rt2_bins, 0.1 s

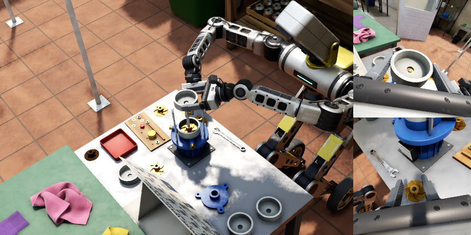R 467 -247 62, 41 65 -64, 85 -53 0, 40. L 585 -146 286, 59 -74 -31, -78 -63 0, 86. Base. Camera 1283 850 1438, -38 -59 -71, -78 62 -10

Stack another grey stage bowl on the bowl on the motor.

0 128 128 128 128 128 128 162 128 128 119 128 128 128 65 128 128 128
